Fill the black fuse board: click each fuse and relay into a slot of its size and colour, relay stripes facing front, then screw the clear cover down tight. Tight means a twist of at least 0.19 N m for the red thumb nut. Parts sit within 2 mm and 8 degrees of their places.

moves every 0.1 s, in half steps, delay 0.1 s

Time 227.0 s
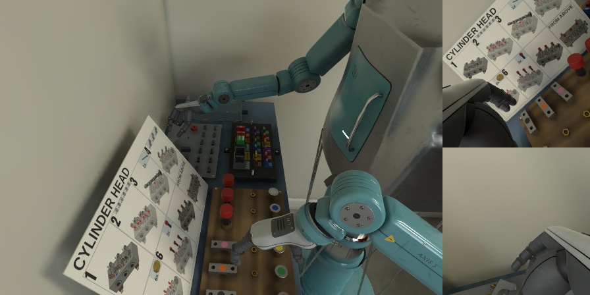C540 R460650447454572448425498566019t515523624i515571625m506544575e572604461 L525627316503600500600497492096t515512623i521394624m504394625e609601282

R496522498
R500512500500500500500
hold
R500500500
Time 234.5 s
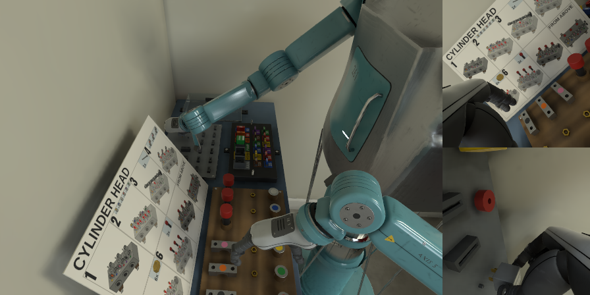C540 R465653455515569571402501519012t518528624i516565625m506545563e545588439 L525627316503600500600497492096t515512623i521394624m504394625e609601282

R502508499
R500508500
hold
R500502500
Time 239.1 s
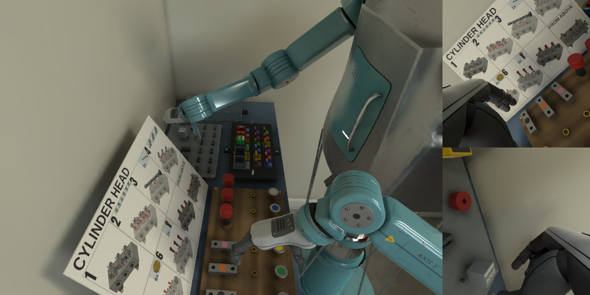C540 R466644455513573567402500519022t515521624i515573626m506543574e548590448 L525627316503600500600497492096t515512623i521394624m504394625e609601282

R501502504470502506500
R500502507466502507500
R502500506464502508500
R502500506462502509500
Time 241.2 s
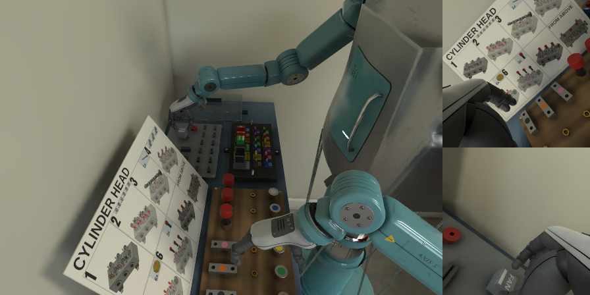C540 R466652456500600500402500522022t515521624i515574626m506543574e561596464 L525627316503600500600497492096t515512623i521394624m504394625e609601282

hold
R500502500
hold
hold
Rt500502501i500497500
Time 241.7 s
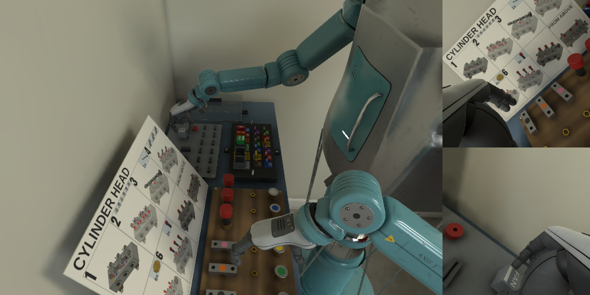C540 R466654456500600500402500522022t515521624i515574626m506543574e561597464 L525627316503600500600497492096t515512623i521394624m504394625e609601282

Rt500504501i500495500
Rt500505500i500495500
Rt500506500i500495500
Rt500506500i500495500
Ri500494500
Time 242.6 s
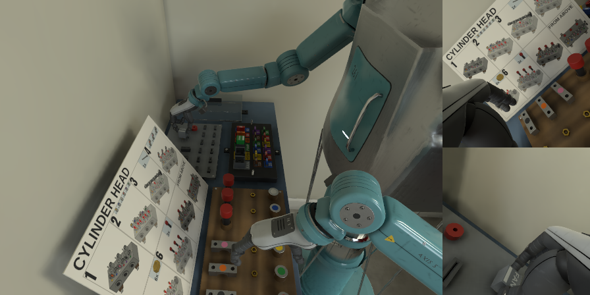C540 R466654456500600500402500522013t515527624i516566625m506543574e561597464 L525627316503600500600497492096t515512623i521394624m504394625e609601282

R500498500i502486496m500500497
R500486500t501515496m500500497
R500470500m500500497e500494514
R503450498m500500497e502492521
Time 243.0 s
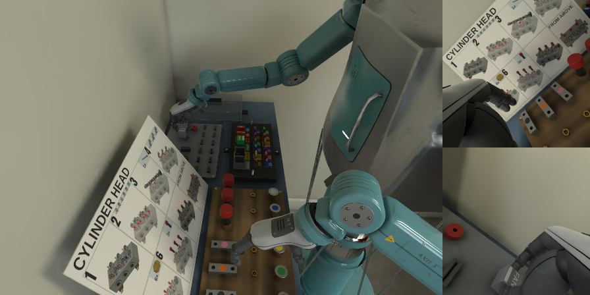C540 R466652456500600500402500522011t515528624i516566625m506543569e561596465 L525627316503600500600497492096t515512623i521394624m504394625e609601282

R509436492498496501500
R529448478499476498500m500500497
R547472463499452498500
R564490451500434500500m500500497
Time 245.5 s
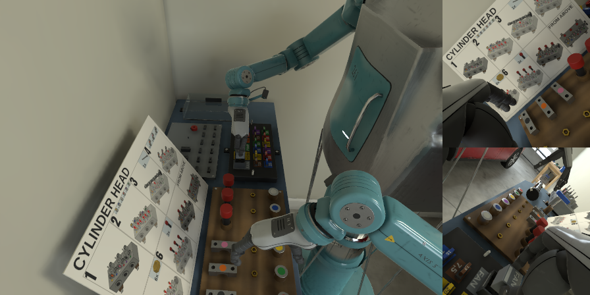C540 R518644416499600500492500400012t515528624i516566625m507544563e573592483 L525627316503600500600497492096t515512623i521394624m504394625e609601282

R500516500
R500514500
R500512500
R500508500
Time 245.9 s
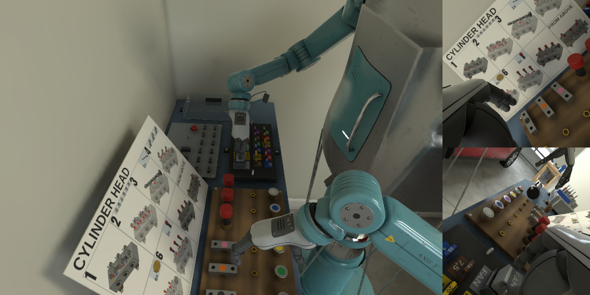C540 R518647416498600499491499400012t515528624i516566625m507544563e575593483 L525627316503600500600497492096t515512623i521394624m504394625e609601282

hold
hold
R500506500t503519494i502482494
R500510500t505532487i505470487m500500501
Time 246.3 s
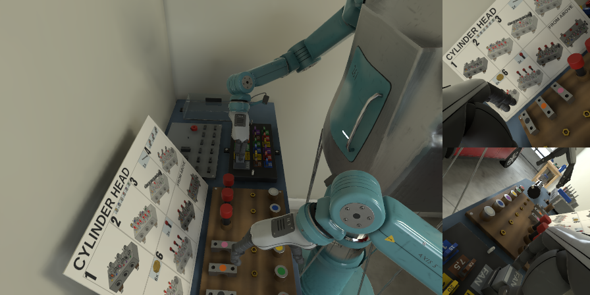C540 R518648416498600499491499400012t515528624i516565625m507544563e575593482 L525627316503600500600497492096t515512623i521394624m504394625e609601282

R501514502t506541480i507461480
R502518503500502500500i508461479
R502520503m500501499
R501522504
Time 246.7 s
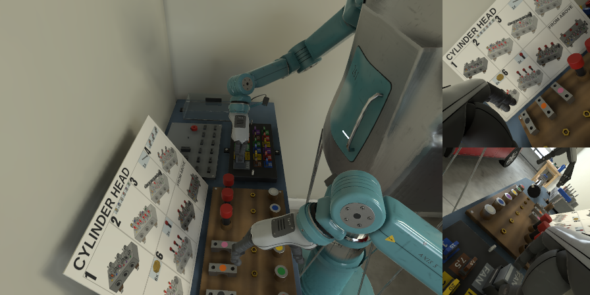C540 R518649416497600498491498400010t516530623i515565625m507545563e575594482 L525627316503600500600497492096t515512623i521394624m504394625e609601282

R501526504i508460479
R502530506
hold
hold
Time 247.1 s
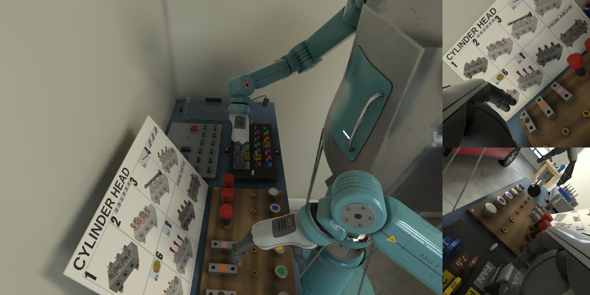C540 R518651416497600498491498400010t516530623i515566625m507545563e575594482 L525627316503600500600497492096t515512623i521394624m504394625e609601282

hold
R501510502t503531487i506468486
R499498498t501511497i502488497
R497496499t500499500i500501500
R497494499i500501500
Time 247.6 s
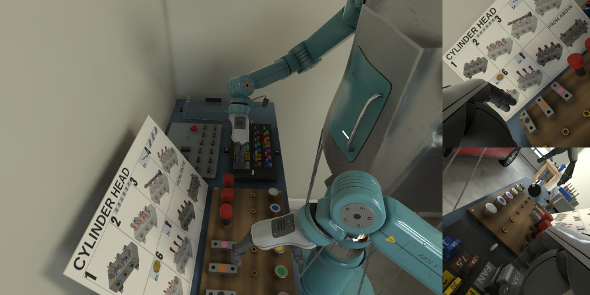C540 R518650416498600499491498400011t516529624i515566625m507545563e575594482 L525627316503600500600497492096t515512623i521394624m504394625e609601282

R496484501t500499500i500502500
R490476500501500502500t500499500i500502500
R470478499502500506500t500494500i500505500m500499502
R447486497502502513500t499493500i500505500m500499505
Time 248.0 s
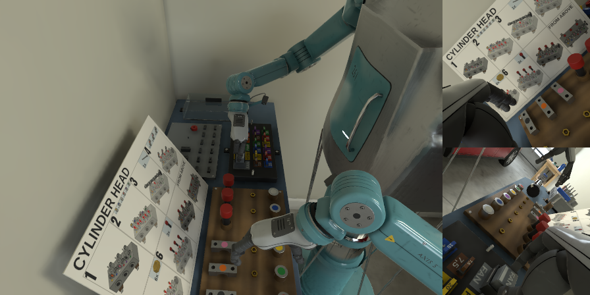C540 R517648416498600499491499400015t516527624i515569625m507545563e574593482 L525627316503600500600497492096t515512623i521394624m504394625e609601282

R423494497502502518500i500503500m500499506
R406498497503502522500m500500506
R398500497504504524500m500500506
R398500497503504525500m500499505
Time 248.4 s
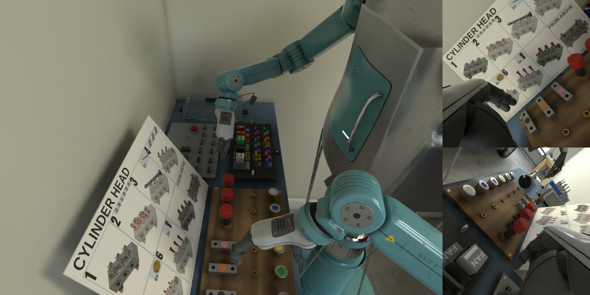C540 R498646415483599501489500401023t515520624i515573625m507544569e564593475 L525627316503600500600497492096t515512623i521394624m504394625e609601282

R398500497503502525500
R398502497504502524500m500500502
R398502497504504524500
R403502496504504524500
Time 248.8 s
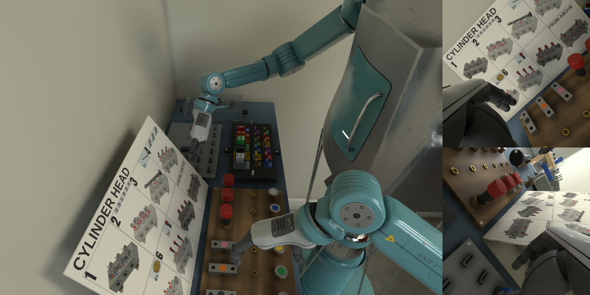C540 R476646415467594504487500401023t515520624i515573625m507543574e554590465 L525627316503600500600497492096t515512623i521394624m504394625e609601282

R420502497503504522500
R438504499502502518500
R461506500502502511500
R476506500
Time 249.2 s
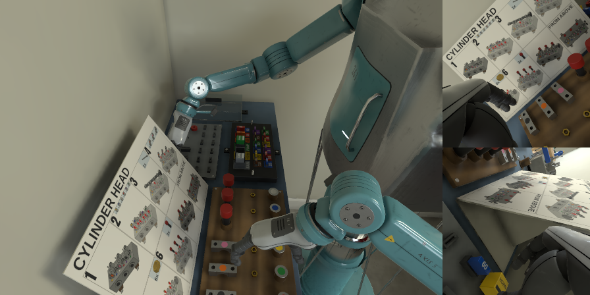C540 R459646414454589507485500401023t515520624i515573625m507544574e547587457 L525627316503600500600497492096t515512623i521394624m504394625e609601282

R490506500
hold
hold
R500508500
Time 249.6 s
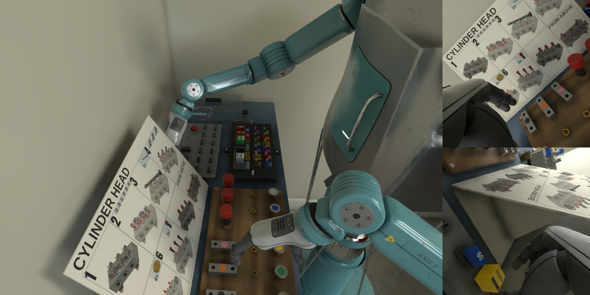C540 R457647414454588507485500401023t515520624i515573625m507544574e546587455 L525627316503600500600497492096t515512623i521394624m504394625e609601282

R500516500
R502524499500498500500
R502530499
R500526500
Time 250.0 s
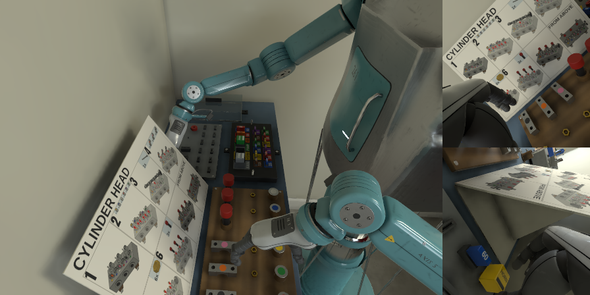C540 R457651414454588507486500401023t515520624i515573625m507544574e546587452 L525627316503600500600497492096t515512623i521394624m504394625e609601282

R500516500
hold
hold
hold
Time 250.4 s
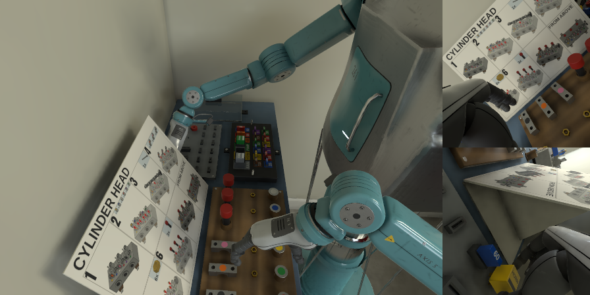C540 R457654414454588507486500401023t515520624i515573625m507544574e545587451 L525627316503600500600497492096t515512623i521394624m504394625e609601282

Rt500504500i500495500
hold
hold
Rt500503500i500495500
Rt500503500i500495500
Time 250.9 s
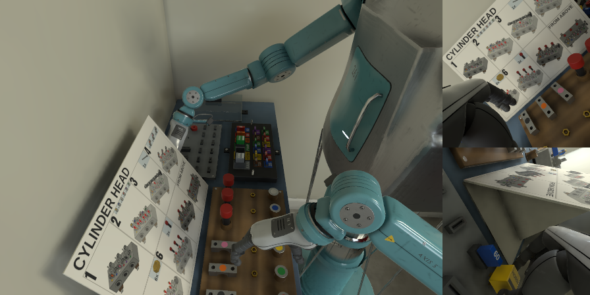C540 R457654414454588507486500401017t515524624i515568625m507544574e545587451 L525627316503600500600497492096t515512623i521394624m504394625e609601282

Ri500495500
Rt500500501i500499500
Rt500504499i501495498
Rt501511498i502489497m500500497
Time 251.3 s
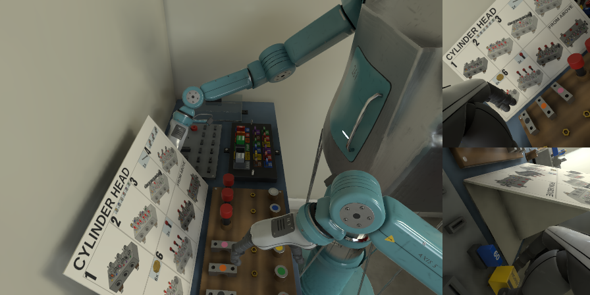C540 R457654414454588507486500401015t515524624i515565626m507544574e545587451 L525627316503600500600497492096t515512623i521394624m504394625e609601282

Rt501516496i502485496
R500494500i502486496m500500497
R500482500t501516496i502485496m500500497
R500464500m500500497
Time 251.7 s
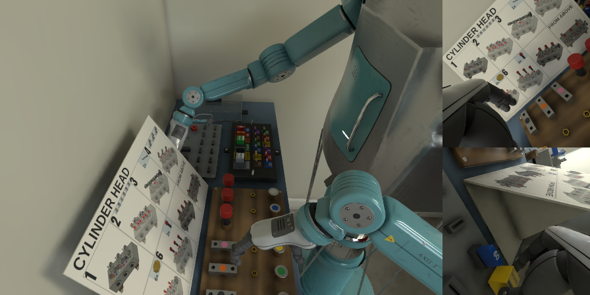C540 R457653414454588507486500401013t515526624i516564625m507544571e546587452 L525627316503600500600497492096t515512623i521394624m504394625e609601282

R503446501m500500497
R517444503500510500500i502485495m500500497
R541456506499528498500
R564474509499544498500m500500497
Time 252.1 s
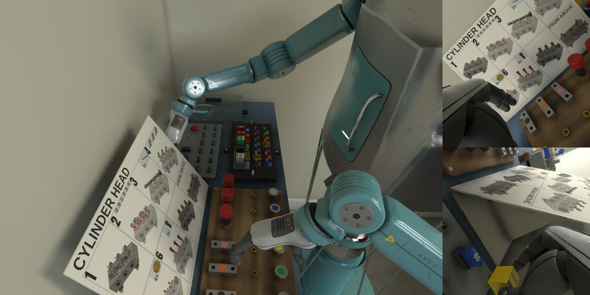C540 R459644415454588509483500401013t515526624i516563625m507544568e548587458 L525627316503600500600497492096t515512623i521394624m504394625e609601282

R583488511500558500500
R590496511498566501500m500500497
R591498513498568501500
R589498514500568500500
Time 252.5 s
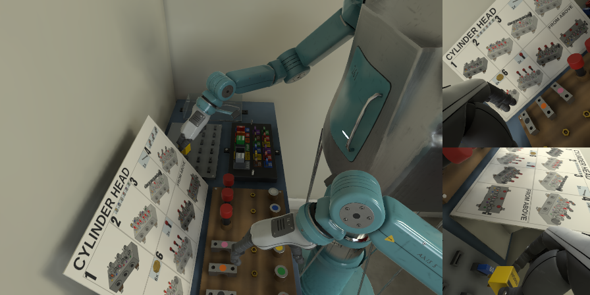C540 R475640418461588525447501415013t515526624i515563625m507544565e565597467 L525627316503600500600497492096t515512623i521394624m504394625e609601282

R589498517500568500500m500501499
R589498517500570500500
R592498517500570500500
R589500517502568499500
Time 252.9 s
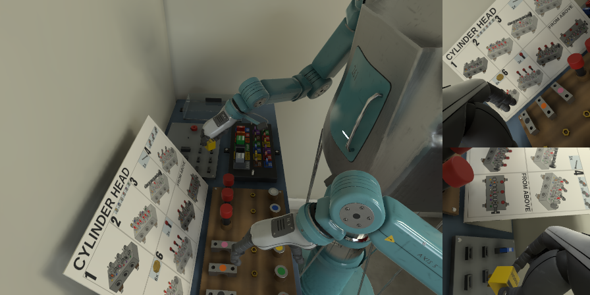C540 R495640422477589540413500451013t515526624i515563625m507545563e582608459 L525627316503600500600497492096t515512623i521394624m504394625e609601282

R586502516502568499500e543516456
R572504513502558499500e529510468
R553508510502542499500e524506474
R532514505502524499500
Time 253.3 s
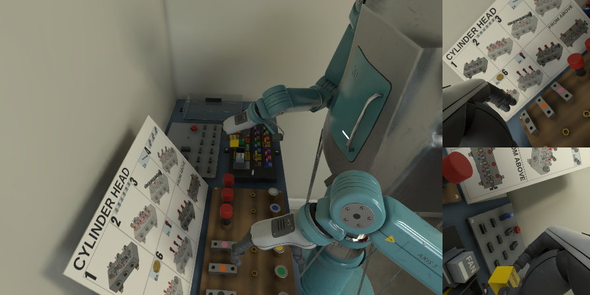C540 R515640426500589546400500500013t515526624i515563625m507545563e595612449 L525627316503600500600497492096t515512623i521394624m504394625e609601282

R516518501
R506516498
hold
hold
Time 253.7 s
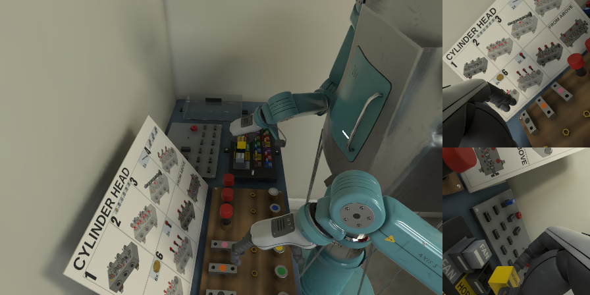C540 R519643427503588547400500508013t515526624i515563625m507545563e597612449 L525627316503600500600497492096t515512623i521394624m504394625e609601282

hold
R494502499502502499500
R492504498
hold
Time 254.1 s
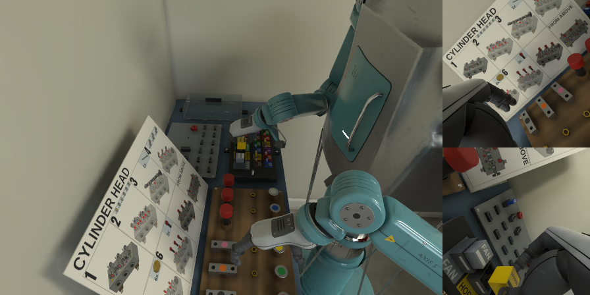C540 R518644427504588547400500508013t515526624i515563625m507545563e596613448 L525627316503600500600497492096t515512623i521394624m504394625e609601282

hold
hold
R498506501501500502500
R498512501
R500516500
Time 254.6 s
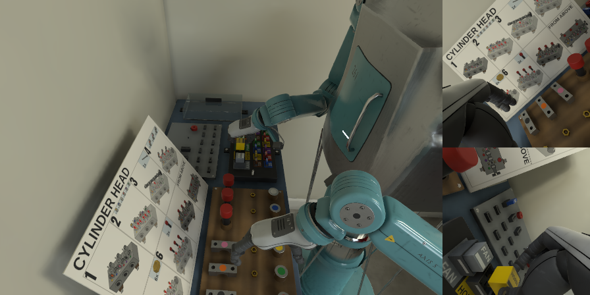C540 R518644427504588548400500508013t515526624i515563625m507545563e596613448 L525627316503600500600497492096t515512623i521394624m504394625e609601282

R500516500
R500514500
R500512500
hold
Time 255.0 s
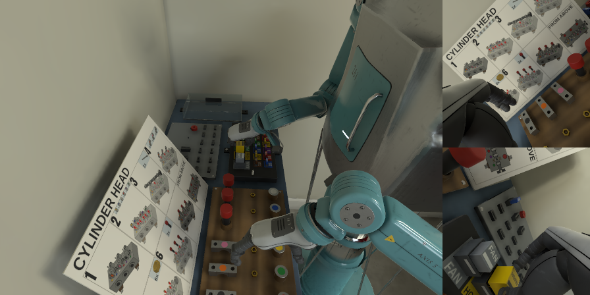C540 R518648427504588548400499509013t515526624i515563625m507545563e596613448 L525627316503600500600497492096t515512623i521394624m504394625e609601282

R500508500
hold
hold
R499502503500494500500
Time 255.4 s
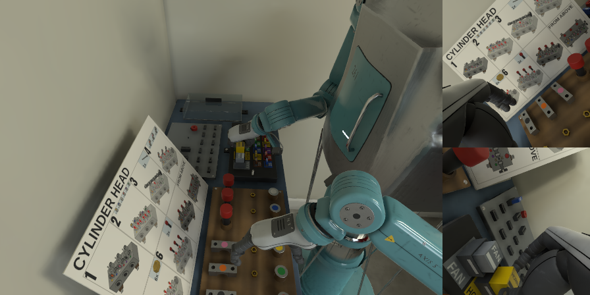C540 R518648426504588548400500508013t514526624i515563625m507545563e596613448 L525627316503600500600497492096t515512623i521394624m504394625e609601282

R499502503500492500500t503516496i502487496
R497502502500504500500e487498509
R494502499500514500500e472498502
R496502498500504500500
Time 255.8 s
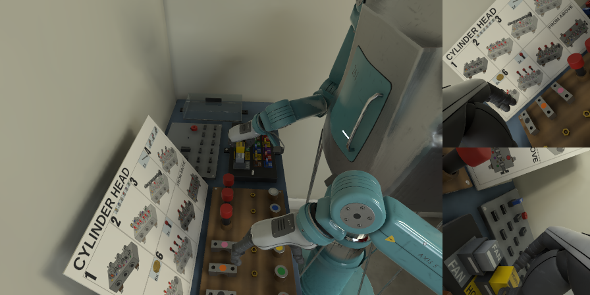C540 R518648427504588548400500509013t515525624i515563625m507545563e594612449 L525627316503600500600497492096t515512623i521394624m504394625e609601282

R501500494500488500500
R503500498498496501500
R502502503498512501500
R501502504500510500500
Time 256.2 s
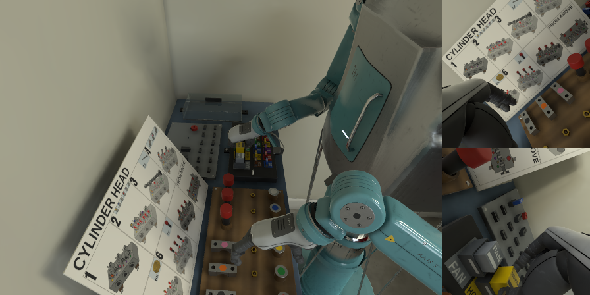C540 R518648426503588548400500507013t515526624i515563625m507545563e594612451 L525627316503600500600497492096t515512623i521394624m504394625e609601282

R499502506501496502500
R498502504
R497502499500496500500
hold
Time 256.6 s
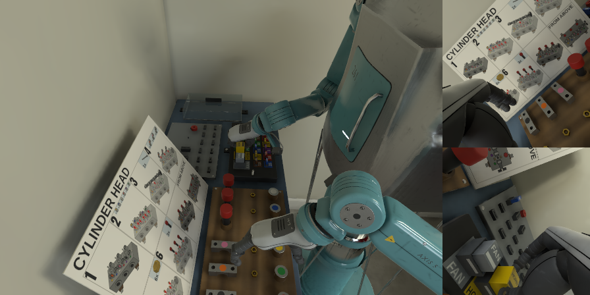C540 R518648427503588548400499509013t515526624i515563625m507545563e594612450 L525627316503600500600497492096t515512623i521394624m504394625e609601282

hold
hold
R500500500
hold
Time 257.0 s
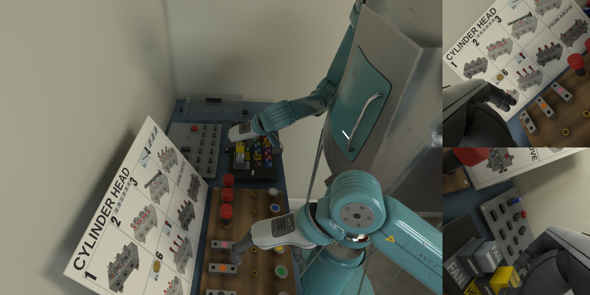C540 R518648426504588548400499508013t515526624i515563625m507545563e594612450 L525627316503600500600497492096t515512623i521394624m504394625e609601282

R498500501t503517496
hold
hold
hold
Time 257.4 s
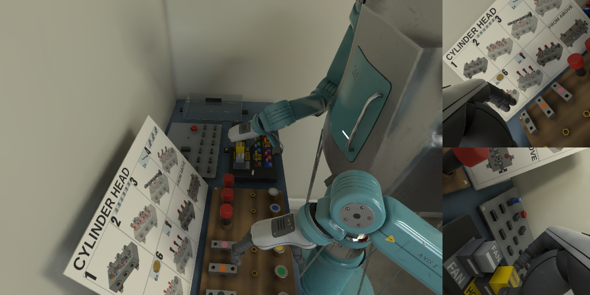C540 R518648426504588548400499508013t515526624i515563625m507545563e594612450 L525627316503600500600497492096t515512623i521394624m504394625e609601282

hold
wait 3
R500490500
R500482500
R497480499
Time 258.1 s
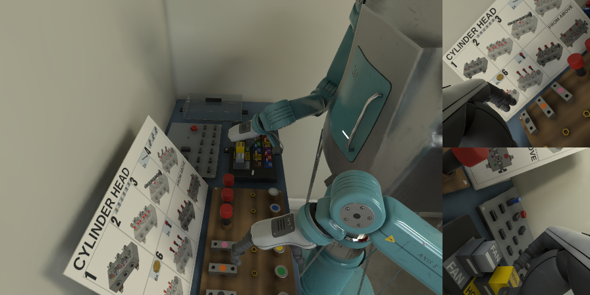C540 R518647427503588547400499508013t516526624i515564625m507545563e594612450 L525627316503600500600497492096t515512623i521394624m504394625e609601282

R500482500
hold
R500496500
hold
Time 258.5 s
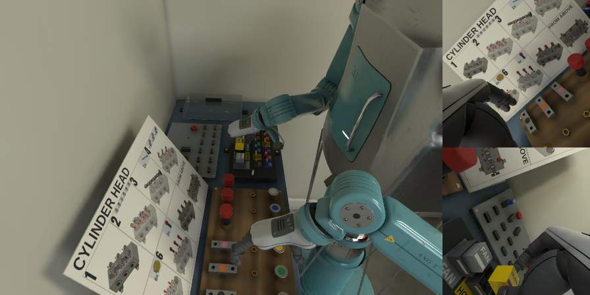C540 R518644427503588547400499508013t516527624i515564625m507545563e594612450 L525627316503600500600497492096t515512623i521394624m504394625e609601282

hold
R503506501501498497500
R503512501502496496500
R501516502
R500516500
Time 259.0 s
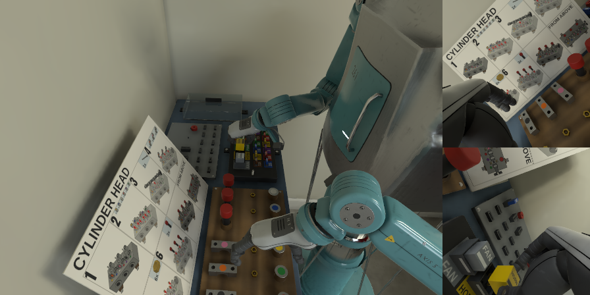C540 R518645427504587548400501507013t516527624i515564625m507545563e594612451 L525627316503600500600497492096t515512623i521394624m504394625e609601282

R500516500
R500512500500498500500
R500508500
hold
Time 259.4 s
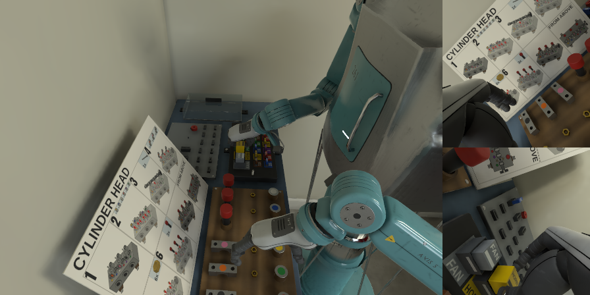C540 R518648427503587549400501506013t516526624i515564625m507545563e594612451 L525627316503600500600497492096t515512623i521394624m504394625e609601282

hold
hold
R499502503500496500500e499498516
R501502504500492500500
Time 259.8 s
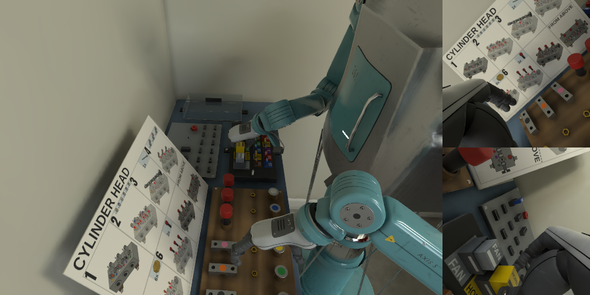C540 R518648427504587549400501505013t516526624i515564625m507545563e594612452 L525627316503600500600497492096t515512623i521394624m504394625e609601282

R498502504500504500500
R496502501500514500500
R498502497500504500500t500516496
R501502497500488500500
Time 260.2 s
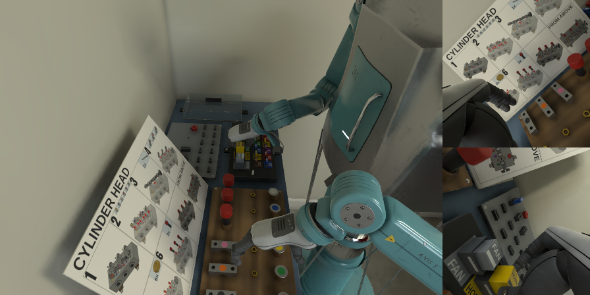C540 R518648427505587548400501508013t515526624i515564625m507545563e593612451 L525627316503600500600497492096t515512623i521394624m504394625e609601282

R503502501500496500500
R502502503500512500500
R501502504500510500500
R499502506500496500500
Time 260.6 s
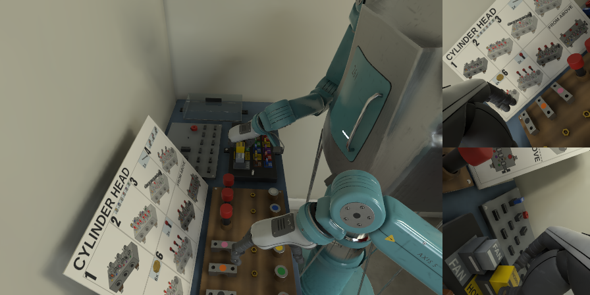C540 R518648427505587548400501509013t515527624i515564625m507545563e594612450 L525627316503600500600497492096t515512623i521394624m504394625e609601282

R499502503
hold
hold
R500500500t501512497i502489497
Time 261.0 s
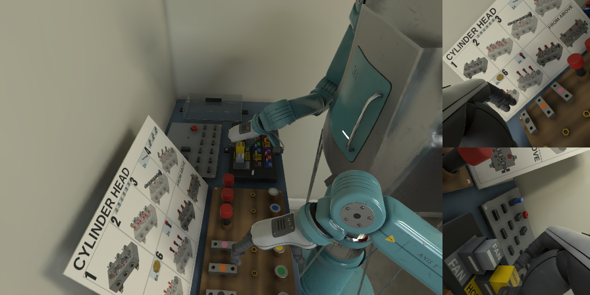C540 R518648427504587548400501506013t515527624i515564625m507545563e594612451 L525627316503600500600497492096t515512623i521394624m504394625e609601282

R500496500t501504499i501496499
R500496500t500499500i500501500
R500494500t500499500i500501500
R494488499t500498500i500502500
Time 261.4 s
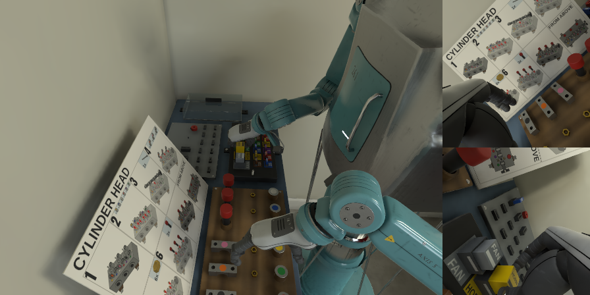C540 R518648427504587548400501506015t516525624i515566626m507545563e594612451 L525627316503600500600497492096t515512623i521394624m504394625e609601282

R486482497498500501500t500498500i500502500
R468482493492500503500t500494500i500506500m500499502
R450488488485500503500i500506500m500499506e465494495
R428496484478502503500m500498507e438486509
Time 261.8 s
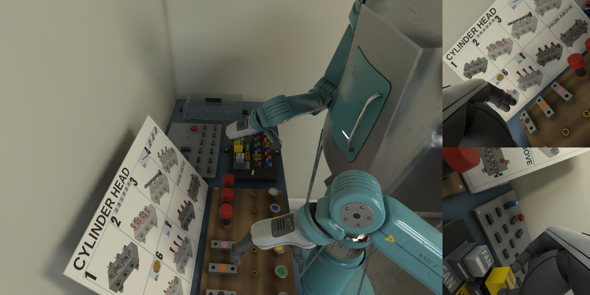C540 R515645426503589546400500506019t515523624i515568626m507545563e591612450 L525627316503600500600497492096t515512623i521394624m504394625e609601282

R409498480472502505500m499499507e418478518
R399498480470502506500t500501500m499500506e419476509
R398498478469502504500e424470506
R399498477469502504500e432470496
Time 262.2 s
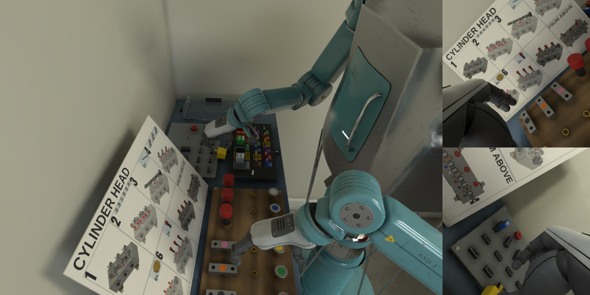C540 R494645421501596527400499508023t515519624i515573626m506543572e572606452 L525627316503600500600497492096t515512623i521394624m504394625e609601282

R400500479470502506500e441472485
R409508480470502506500m500500501
R420516482473502506500
R448536487483500504500
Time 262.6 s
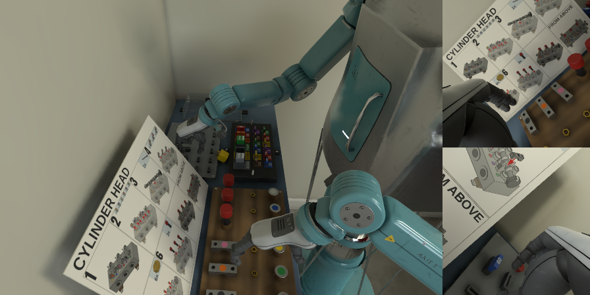C540 R473646415498600506401498510023t515520624i515573626m506543574e560601447 L525627316503600500600497492096t515512623i521394624m504394625e609601282

R474550494
R492546498498500501500
R499530498
R502516499
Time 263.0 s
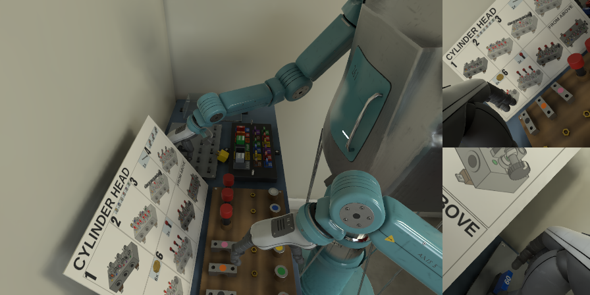C540 R468653414497600501401497511023t515520624i515573626m506543574e558600445 L525627316503600500600497492096t515512623i521394624m504394625e609601282

hold
hold
hold
Rt500505500i500494500
hold
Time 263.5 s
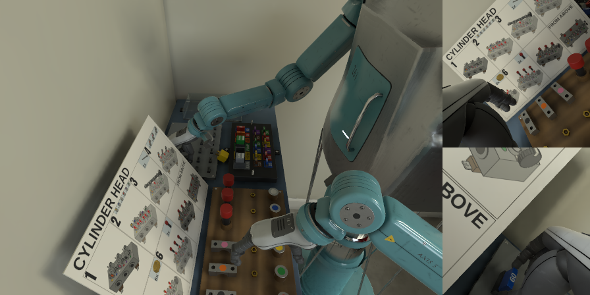C540 R468655414497600500401497511022t516521624i515572626m506543574e559600444 L525627316503600500600497492096t515512623i521394624m504394625e609601282

Rt500505500i500494500
Rt500504500i500494500
Rt500504500i500494500
Rt500502499i500496499
